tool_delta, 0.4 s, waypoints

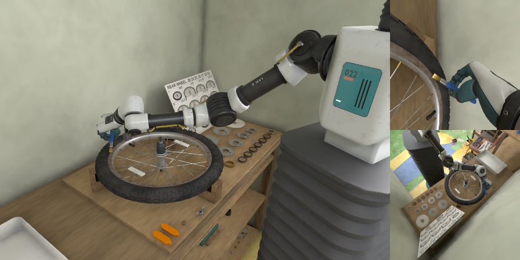R -319 542 985, -7 82 57, -99 0 -13, 9, tips 15 33 124, 23 56 126, 7 57 125, -10 43 56, -22 42 51. Base. Camera 1477, 2 45 89, 100 -4 0

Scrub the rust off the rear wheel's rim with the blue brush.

R521504504495501493491t502522492i498488495m499491495r500500500l501499501 B500500500
